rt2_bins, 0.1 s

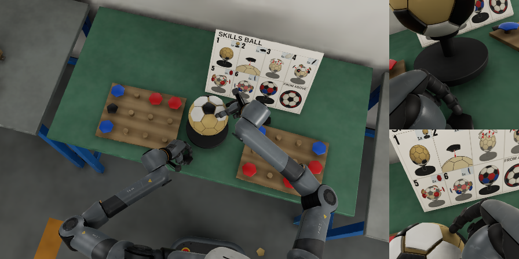R 640 26 1013, -6 70 -71, 69 -49 -54, 41, tips 17 7 123, 27 85 125, 6 44 75, -13 40 66. L 502 153 801, -13 -38 -92, -98 20 6, 12, tips 16 -25 124, 25 -64 125, 6 -44 68, -13 -42 60. Base. Camera 103 66 2334, 32 4 -95, 13 -99 0

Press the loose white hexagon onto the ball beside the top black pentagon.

0 129 128 128 128 128 128 184 128 128 128 128 128 128 128 128 128 128 128 128 128 128 128 128 128 128 255 128 128 128 128 128 128 128 128 128 128 128 128 128 128 128
